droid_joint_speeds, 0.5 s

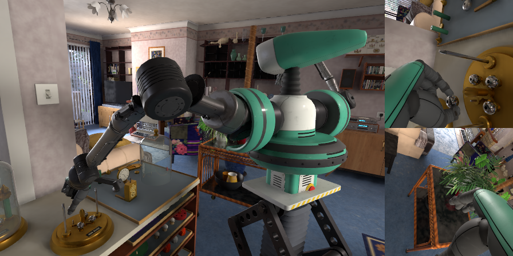R joints 101 78 -40 99 -94 112 -163, 380 -426 1332, 0 -1 -100, 100 -1 0, 96, tips 15 -12 123, 21 106 124, 4 106 125, -13 107 122, -28 104 102. L joints 46 121 -89 101 12 8 52, 271 672 912, 12 43 -89, -97 23 -2, 8, tips 15 -31 124, 15 -62 125, 7 -45 63, -10 -42 56, -22 -42 51. Torso joints 297. Base. Camera -447 641 1332, 85 -48 -22, -48 -87 4

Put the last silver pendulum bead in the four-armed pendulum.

[0.00, 0.00, 0.00, 0.00, 0.00, 0.00, 0.00, 0.00, 0.000, 0.000, 0.000, 0.000, 0.000, 0.000, 0.000, 0.000, 0.000, 0.000, 0.000, 0.000, 0.000, 0.000, 0.000, 0.35, -0.11, -0.31, -0.05, -0.01, -0.09, -0.16, 1.00, 0.000, 0.000, 0.000, 0.000, 0.000, 0.000, 0.000, 0.000, 0.000, 0.000, 0.000, 0.000, 0.000, 0.000, 0.000, 0.000, 0.000, 0.000, 0.000]
